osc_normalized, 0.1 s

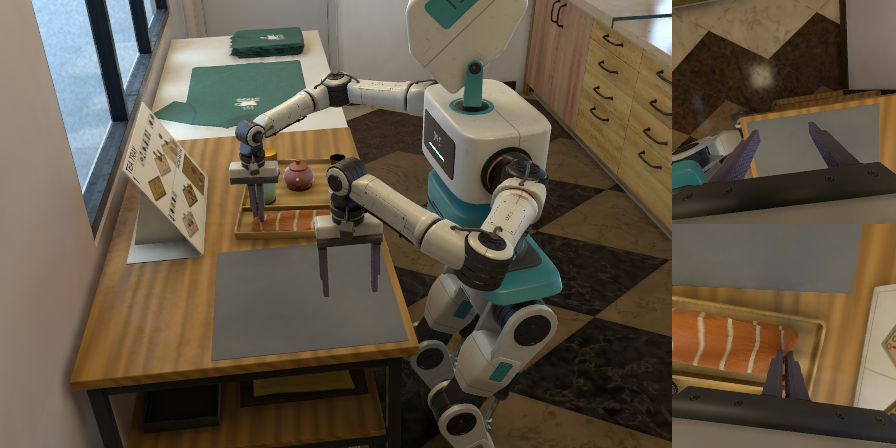R 555 -307 853, 0 0 -100, 98 -20 0, 5. L 420 259 999, 0 0 -100, 99 -10 0, 90. Base. Camera 663 1369 1872, -16 -83 -53, -98 21 -3

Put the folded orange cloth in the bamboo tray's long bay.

[0.000, 0.000, 0.000, 0.000, 0.000, 0.000, 0.46, 0.000, 0.000, 0.000, 0.000, 0.000, 0.000, -0.40, 0.000, 0.000, 0.000]
